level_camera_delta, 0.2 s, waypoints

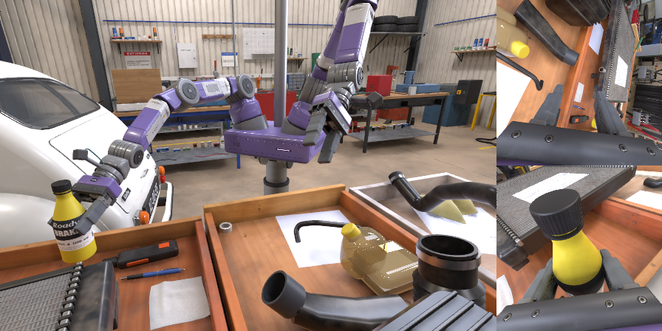R -399 309 499, -28 45 -85, -95 0 31, 66. L 143 162 535, -42 61 -67, -62 -73 -28, 50. Camera 443, -1 34 94, 100 2 0

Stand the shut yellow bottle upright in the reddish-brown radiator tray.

R498529500500500500492 L500500500
